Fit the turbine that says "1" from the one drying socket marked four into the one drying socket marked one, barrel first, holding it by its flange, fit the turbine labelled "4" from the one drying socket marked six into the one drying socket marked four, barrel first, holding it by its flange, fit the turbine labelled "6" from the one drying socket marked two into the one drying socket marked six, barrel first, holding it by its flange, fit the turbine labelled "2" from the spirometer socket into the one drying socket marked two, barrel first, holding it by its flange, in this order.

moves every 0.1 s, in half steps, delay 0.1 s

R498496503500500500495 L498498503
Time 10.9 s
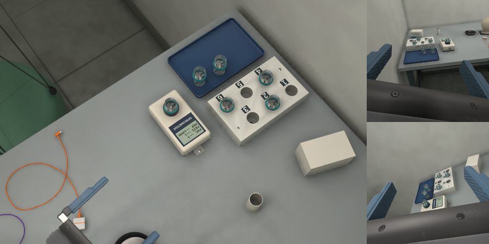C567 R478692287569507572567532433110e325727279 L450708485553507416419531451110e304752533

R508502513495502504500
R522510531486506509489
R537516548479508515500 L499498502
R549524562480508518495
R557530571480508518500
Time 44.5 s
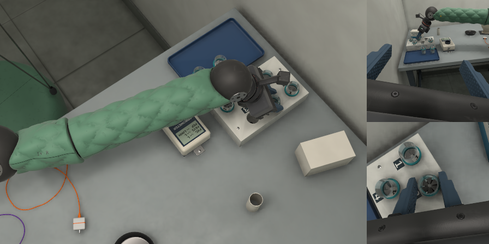C567 R555761365558580516527500404035e402722320 L450708486553507416419531451110e303752534

hold
hold
hold
hold
R496486499
R496476499
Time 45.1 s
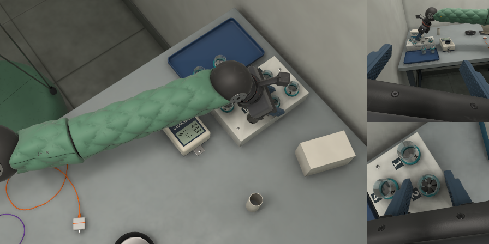C567 R555762365558580516527500404052e402722320 L450708486553507416419531451110e303752534

R498466499
R498458499500500500528
R494450498
R485440497500500500540e505494494
R469434492500500500540
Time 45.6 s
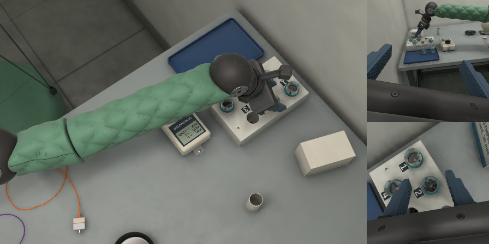C567 R555753365558580516527499404066e403720318 L450708486553507416419531451110e303752534

R453430486500500500522
R440432481
R428440480
R424444480
R426448479
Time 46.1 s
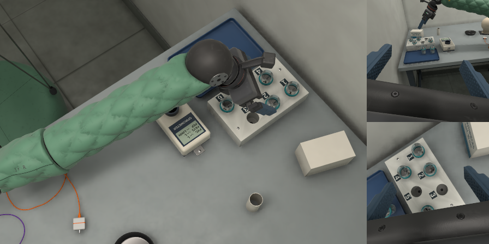C567 R541735362558580516527499404110e395720307 L450708486553507416419531451110e303752534

R432452481e465502467
R446460486
R460468491
R473474493
R485486497
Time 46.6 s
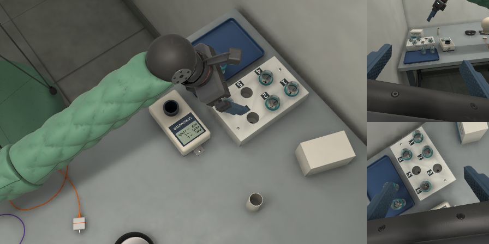C567 R526724357558580516527499404110e386720297 L450708486553507416419531451110e303752534

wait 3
R497496500
hold
hold
R498496503
hold
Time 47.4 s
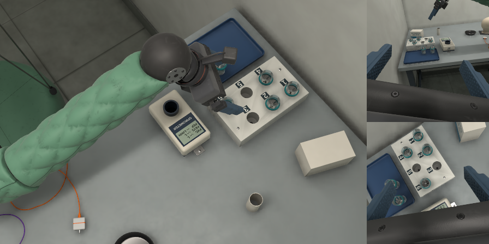C567 R524722356557580516527499404110e385719296 L450708486553507416419531451110e303752534

hold
hold
hold
hold
hold
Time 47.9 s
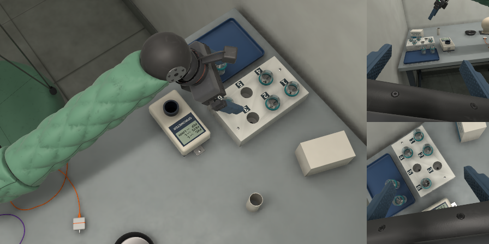C567 R524722357557580516527499404110e385719296 L450708486553507416419531451110e303752534

hold
hold
hold
